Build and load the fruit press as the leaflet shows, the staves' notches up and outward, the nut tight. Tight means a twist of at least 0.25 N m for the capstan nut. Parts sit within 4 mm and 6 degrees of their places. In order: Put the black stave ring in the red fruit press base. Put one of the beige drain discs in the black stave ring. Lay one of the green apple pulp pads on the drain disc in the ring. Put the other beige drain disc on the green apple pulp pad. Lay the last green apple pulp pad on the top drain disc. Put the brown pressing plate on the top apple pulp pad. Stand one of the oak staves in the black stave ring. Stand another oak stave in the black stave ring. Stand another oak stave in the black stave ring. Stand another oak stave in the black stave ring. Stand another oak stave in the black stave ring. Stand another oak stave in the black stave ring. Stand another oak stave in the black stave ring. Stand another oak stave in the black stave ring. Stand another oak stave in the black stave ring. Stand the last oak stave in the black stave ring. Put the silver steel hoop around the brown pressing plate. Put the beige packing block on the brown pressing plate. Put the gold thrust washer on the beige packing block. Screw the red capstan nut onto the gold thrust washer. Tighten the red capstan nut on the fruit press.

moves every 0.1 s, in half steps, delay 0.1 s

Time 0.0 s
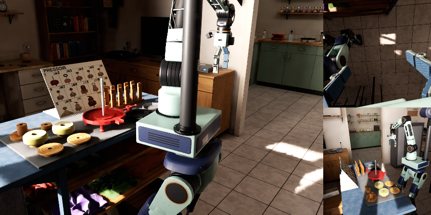C519 R573563585500600500548500588138e524462519

hold
B501498498
B504493494
B508486489
B512480485
B514475480
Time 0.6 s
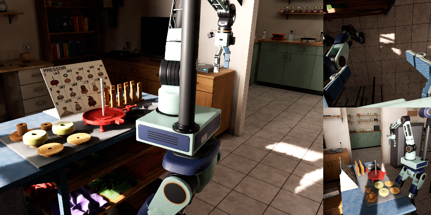C519 R576563588500600500550500586138e525462522

B516470476
B518467474
B519466473
B519466473
B518468475
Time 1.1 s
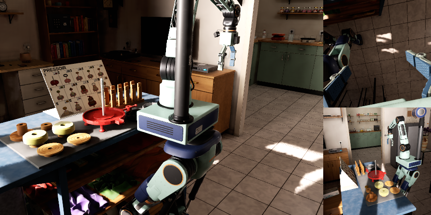C519 R585563602500600500558500581138e528462541

B516471477
B514475480
B511481485
B507488490
B503495496
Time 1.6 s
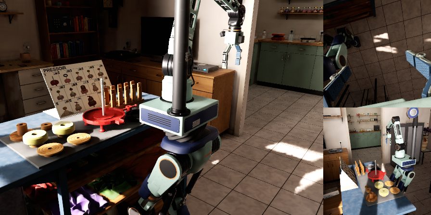C519 R594563613499600500564501577138e533462557

hold
hold
hold
hold
R484494500500496500500
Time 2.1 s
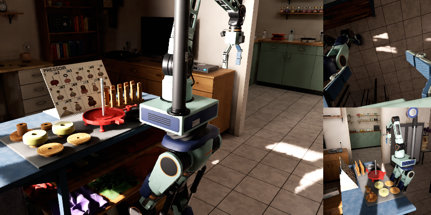C519 R594563613500600500564501577138e533462558

R461492502500490500500
R428508502500480500500
R400530503500472500460
R387540504500470500460
R384542505500468500460
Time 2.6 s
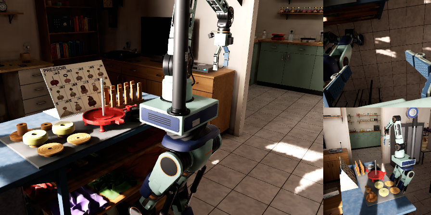C519 R576566614500600500550500586132e528459552

R386542505500468500460
R383544503501468502460
R381544504501468502460
R384542505501470502460
R382542506499468502466
